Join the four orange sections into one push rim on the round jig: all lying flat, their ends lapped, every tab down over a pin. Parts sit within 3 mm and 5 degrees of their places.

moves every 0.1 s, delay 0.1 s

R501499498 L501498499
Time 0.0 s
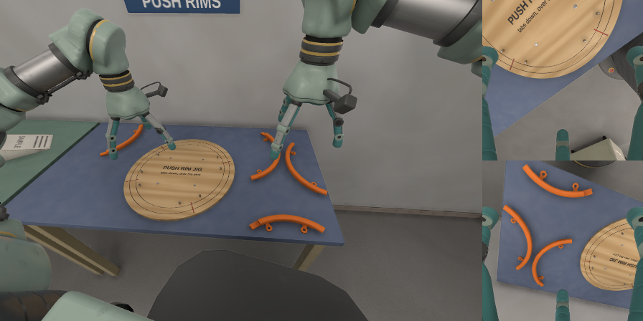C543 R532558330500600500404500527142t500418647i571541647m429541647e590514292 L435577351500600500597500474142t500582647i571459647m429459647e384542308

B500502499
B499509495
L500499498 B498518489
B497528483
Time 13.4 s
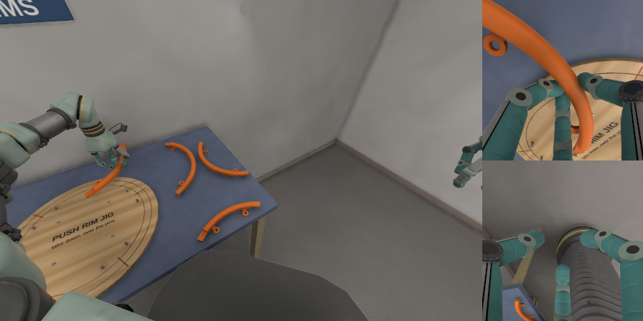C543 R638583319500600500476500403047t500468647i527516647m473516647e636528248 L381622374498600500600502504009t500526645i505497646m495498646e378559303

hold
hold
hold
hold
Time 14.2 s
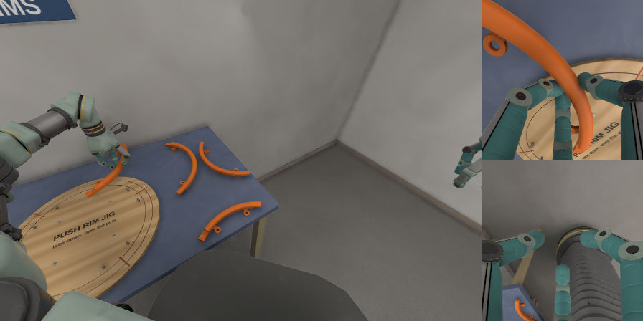C543 R639583319500600500476500403047t500468647i527516647m473516647e637528248 L382622374499600500600501504009t500526645i505497646m495498646e379559304

L524489471500497500500
L532491460500497499500
L538494453499496499500
L542497450499495499500
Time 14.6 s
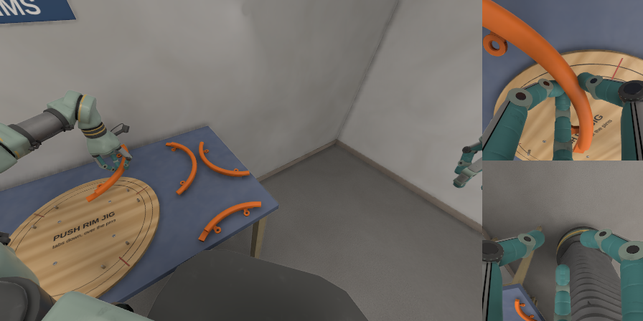C543 R639583319500600500476500403047t500468647i527516647m473516647e637528248 L389619366499600500600501507009t500526645i505497646m495498646e374558297

L543500448499495499500
L543502449499495499500
L543505448499495498500
L543508449499495498500
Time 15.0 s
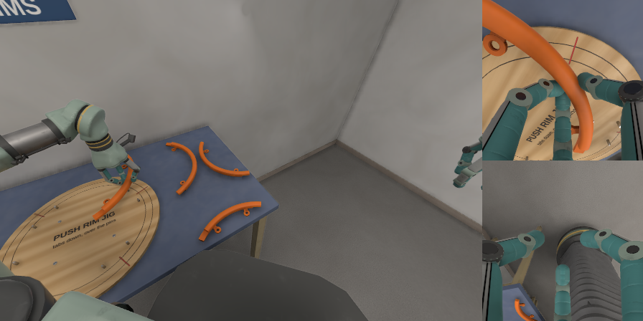C543 R639583319500600500476500403047t500468647i527516647m473516647e637528248 L403619350499600499599501512009t500526645i505497646m495498646e369557289

L541512450499495499500
L537515456499496499500
L530518463499497499500
L521519474499498499500
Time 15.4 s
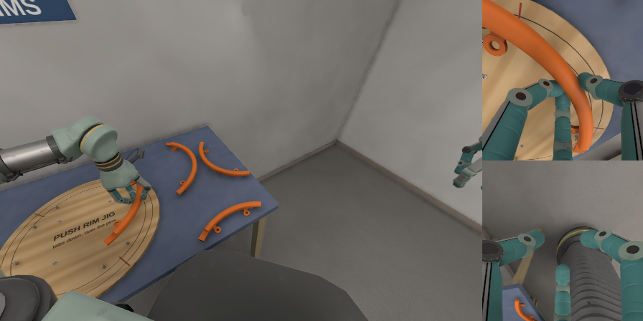C543 R639583319500600500476500403047t500468647i527516647m473516647e637528248 L416623334500600499599500517009t500526645i505497646m495498646e367557285

L513517484
L506511492
hold
hold
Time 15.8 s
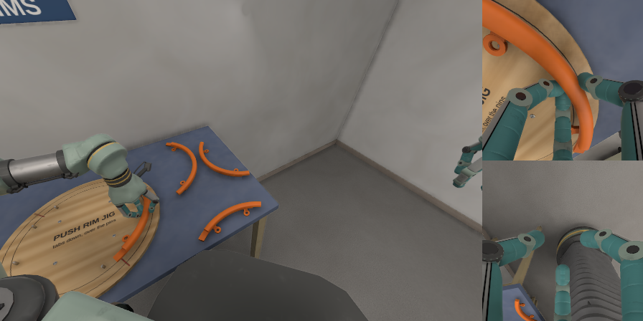C543 R639583319500600500476500403047t500468647i527516647m473516647e636528248 L422629327501600498598499519009t500526645i505497646m495498646e367559285

L500499499
hold
R500499499
hold
hold
L500499500
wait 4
L499501499
L500503499501499500500
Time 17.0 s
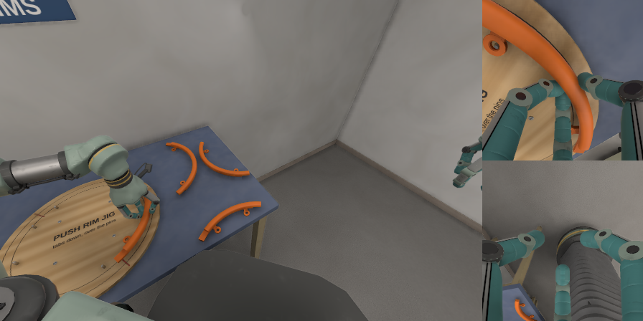C543 R639583319500600500476500403047t500468647i527516647m473516647e636528249 L422630327501600498598499519009t500526645i505497646m495498646e367559285

L500505499
L500506499501499499500
L500506499
L499506499
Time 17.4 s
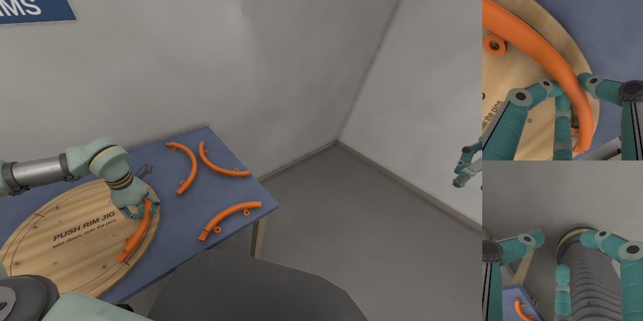C543 R639583319500600500476500403047t500468647i527516647m473516647e636528249 L422631327502600498598499520009t500526645i505497646m495498646e367559285

L499506499
L499507499
L500507499
L500508499i468517469
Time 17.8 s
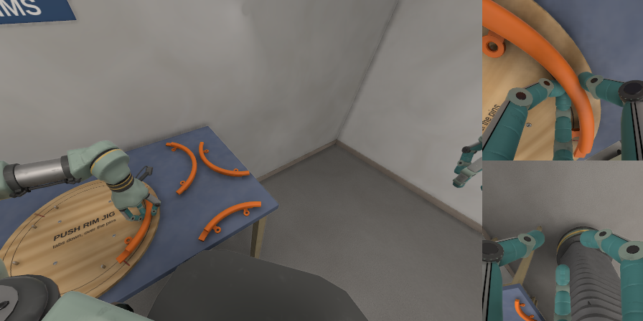C543 R639583319500600500476500403047t500468647i527516647m473516647e636528249 L422633327502600499598498520009t500527646i505498645m495499645e367560285

L500508499t500469484m534518468
L500509499
hold
L500499499500500500500
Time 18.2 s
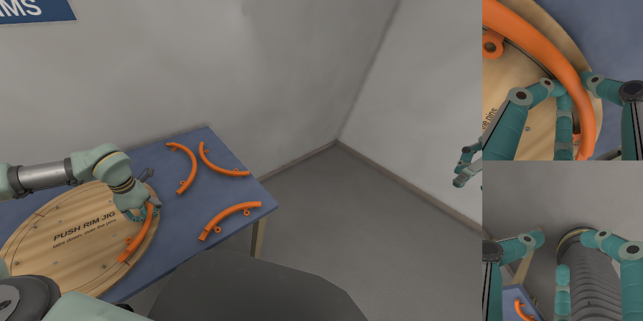C543 R639583319500600500476500403047t500468647i527516647m473516647e636529249 L422635328502600499598499520009t500529647i505500644m496500645e367560286

hold
Lt500468483
hold
hold
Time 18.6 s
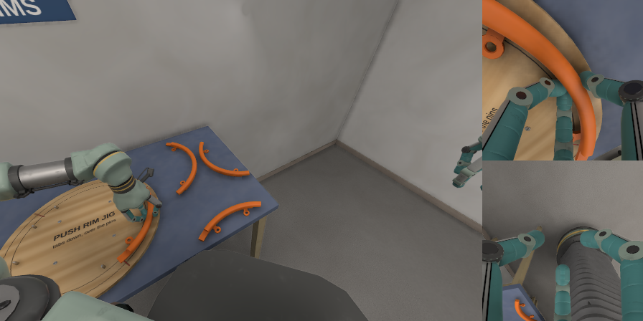C543 R639583319500600500476500403047t500468647i527516647m473516647e636529249 L422635327501600499598499520009t500529647i505500644m496500645e367560286

L499500499
hold
L499499499
L499497499
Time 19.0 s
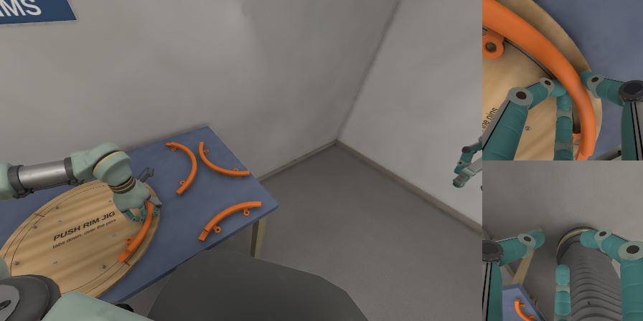C543 R639583319500600500476500403047t500468647i527516647m473516647e636528249 L422635327501600499598499520009t500529647i505500644m496500645e367560286

L499494499
L500491499
L500488499
L500487499
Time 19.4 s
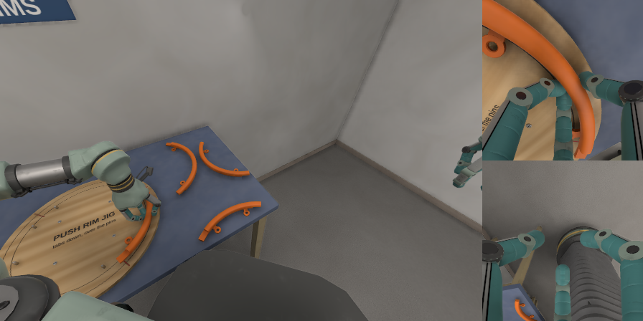C543 R639583319500600500476500403047t500468647i527516647m473516647e636528249 L422633327501600499598499520009t500528646i505499645m495499645e367560285

L500488499
L500490499
Lm534519467
hold
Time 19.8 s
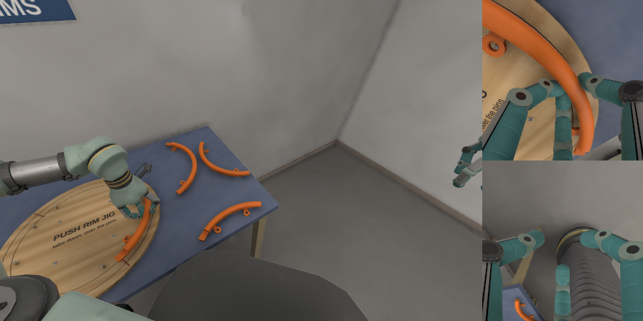C543 R639583319500600500476500403047t500468647i527516647m473516647e636528249 L422630327502600499598499520009t500527646i505498645m495498646e367559285

hold
L500499500500500499500
L499500500501501496500
L497502500502502493500
L496504499503502491500
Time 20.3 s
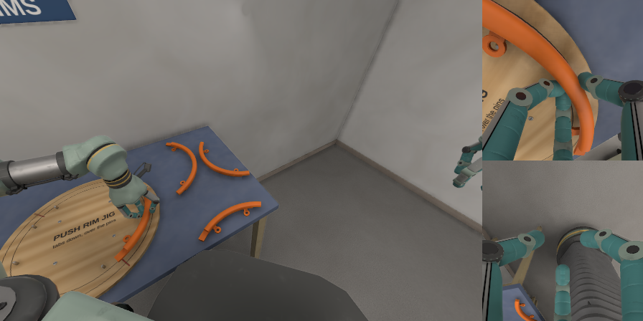C543 R639583319500600500476500403047t500468647i527516647m473516647e636528248 L422630327504600499598497519009t500527646i505498645m495498646e366558283

L496506499503502491500
L497506499503502493500
L499506499
L500505499
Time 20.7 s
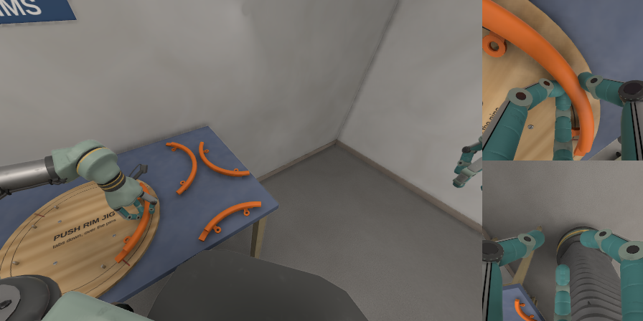C543 R639583319500600500476500403047t500468647i527516647m473516647e637528249 L421631328512599502598488517009t500527646i505498645m495498646e364557279

L500505499
L500506499
L500507499
L500507499
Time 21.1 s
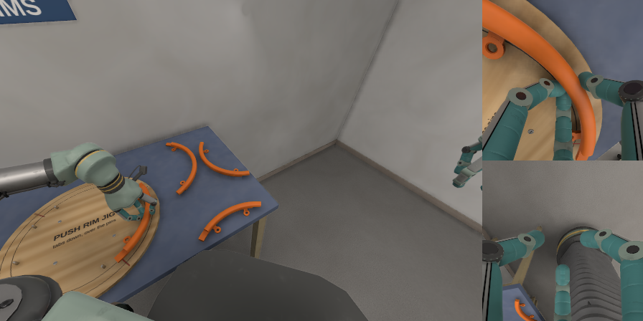C543 R639583319500600500476500403047t500468647i527516647m473516647e636529249 L421633328513599503598486516009t500528646i505499645m495499645e364557279

L500507499
L500507499
hold
L500498499m533516469
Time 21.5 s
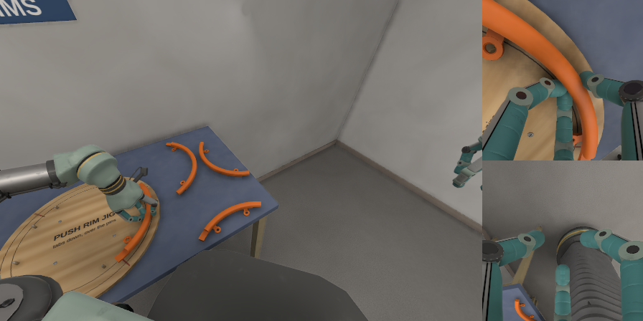C543 R639583319500600500476500403047t500468647i527516647m473516647e636529249 L421634328513599502598487516010t500529647i505500644m496500645e364557279

hold
hold
hold
hold
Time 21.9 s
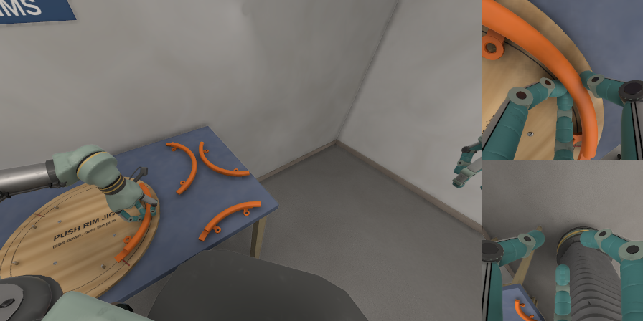C543 R639583319500600500476500403047t500468647i527516647m473516647e636529249 L421634328513599502598487516010t500529647i505500644m496500644e364557279

hold
L500498499
L500497499
L500494499
L500492499
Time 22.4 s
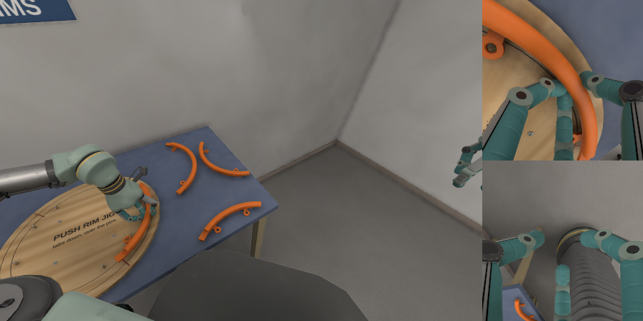C543 R639583319500600500476500403047t500468647i527516647m473516647e636528249 L421633328513599502598486516010t500529647i505500644m496500644e364557279

L499491498500499499500
L498491496500498500500
L497493495500498500500m534518468
L498494496
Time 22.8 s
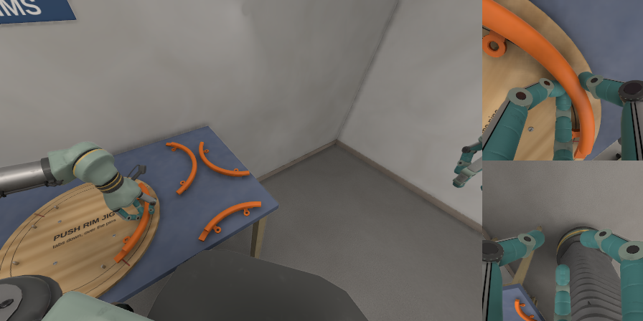C543 R639583319500600500476500403047t500468647i527516647m473516647e637528249 L421631327514599502597486518009t500527646i505498645m496498645e364556277

L498496497500499500500
Lm534519467
hold
hold
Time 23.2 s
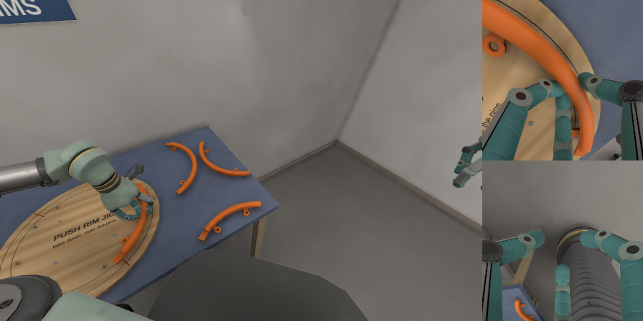C543 R639583319500600500476500403047t500468647i527516647m473516647e637528249 L420630326514599502597486519009t500527646i505498645m495498646e363555277

hold
L501501500499500502500
L501503500499500503500
L502505501498500504500
L501506500498499504500
L501506500
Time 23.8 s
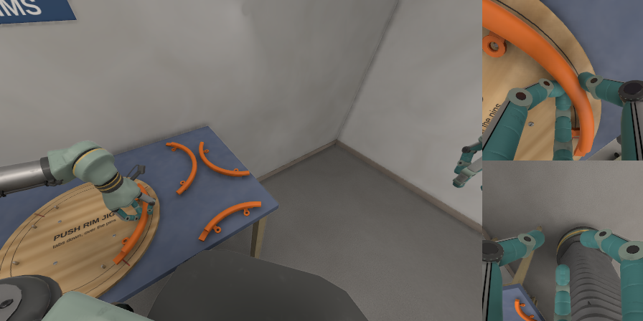C543 R639583319500600500476500403047t500468647i527516647m473516647e637528249 L420631327511599501598489519009t500527646i505498645m495498646e364556279

L500506499
L500505499
L500505499
L500504499
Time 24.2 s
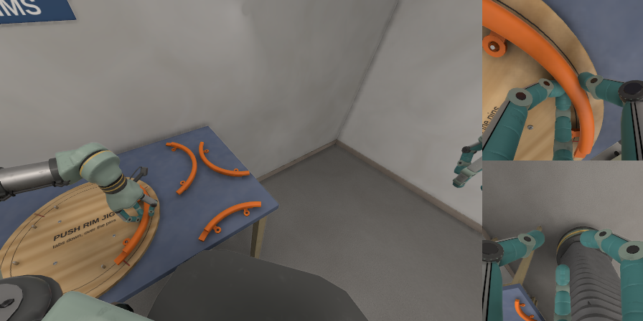C543 R639583319500600500476500403047t500468647i527516647m473516647e636528249 L421634327509600500598491520009t500527646i505498645m495498646e365558280

L500504499
L500503499
hold
hold
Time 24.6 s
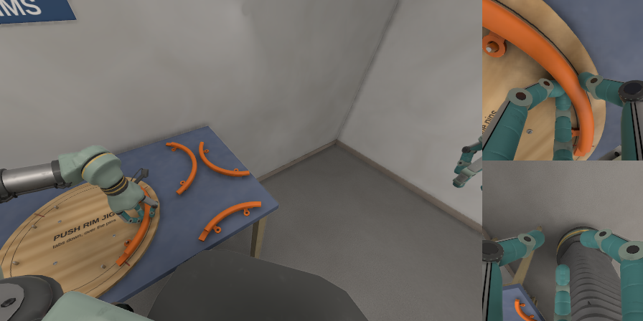C543 R639583319500600500476500403047t500468647i527516647m473516647e636528249 L420635327509600500598491520009t500527646i505498645m495498646e365558281

L500499499
Lt500475488i474514477m527515475
L500498499t500488495i495502493m506503492
Lt500501500i517490501m483490500
L500497499t500505501i522487501m478487501
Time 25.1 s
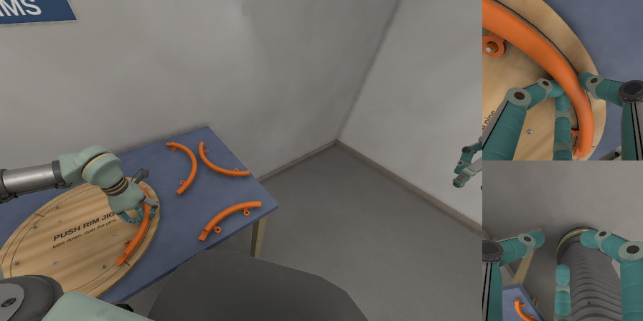C543 R639583319500600500476500403047t500468647i527516647m473516647e636528249 L420635327509600500598492520011t500526645i506496644m495496645e365558281

Lt500506502i521489503m478489503
Lt500505501m486492502
L500498499t500501500m494497501
Lm498499500
